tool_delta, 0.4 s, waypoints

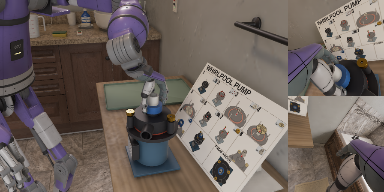R -287 374 400, 0 100 0, 89 0 -45, 96, tips 15 -12 123, 21 106 124, 4 106 125, -13 107 122. L 32 381 693, 0 100 -1, -67 0 -74, 62, tips 15 -8 125, 24 -85 125, 6 -86 126, -10 -40 66. Base. Camera 596, 0 45 89, 100 -1 0

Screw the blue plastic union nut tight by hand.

R500500500500500500500 L499501501501499459495t500501500i500505500m500505500r500500500 B500500500
